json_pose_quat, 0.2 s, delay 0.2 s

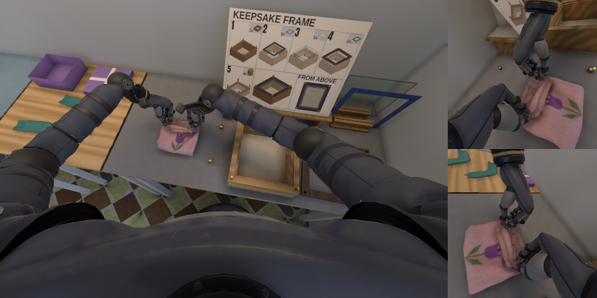R 494 120 839, -30 10 -95, 81 55 -20, 0, tips 15 40 125, 22 54 126, 4 53 125, -13 47 122, -27 48 109. L 514 233 839, -31 1 -95, -64 74 22, 0, tips 15 -39 125, 22 -52 126, 4 -55 125, -13 -47 121, -28 -49 109. Base. Head 0 66. Camera 110 0 1468, 41 0 -91, 0 -100 0
{"right": {"position": [0.494, 0.120, 0.839], "rotation": [0.158, -0.472, -0.867, 0.028], "gripper": 0.000, "thumb": [0.015, 0.040, 0.125], "index": [0.022, 0.054, 0.126], "middle": [0.004, 0.053, 0.125], "ring": [-0.013, 0.047, 0.122], "little": [-0.027, 0.048, 0.109]}, "left": {"position": [0.514, 0.233, 0.839], "rotation": [0.146, 0.357, -0.921, -0.062], "gripper": 0.000, "thumb": [0.015, -0.039, 0.125], "index": [0.022, -0.052, 0.126], "middle": [0.004, -0.055, 0.125], "ring": [-0.013, -0.047, 0.121], "little": [-0.028, -0.049, 0.109]}, "base": [0.000, 0.000, 0.000], "head": [-0.001, 1.151]}

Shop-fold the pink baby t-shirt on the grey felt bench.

{"right": {"position": [0.505, 0.118, 0.816], "rotation": [0.178, -0.473, -0.862, 0.034], "thumb": [0.016, 0.057, 0.118], "index": [0.020, 0.044, 0.122], "middle": [0.004, 0.048, 0.123], "ring": [-0.013, 0.048, 0.122], "little": [-0.027, 0.049, 0.109]}, "left": {"position": [0.524, 0.232, 0.817], "rotation": [0.164, 0.356, -0.917, -0.076], "thumb": [0.017, -0.056, 0.119], "index": [0.020, -0.039, 0.121], "middle": [0.004, -0.051, 0.123], "little": [-0.027, -0.049, 0.109]}, "head": [0.001, 1.150]}
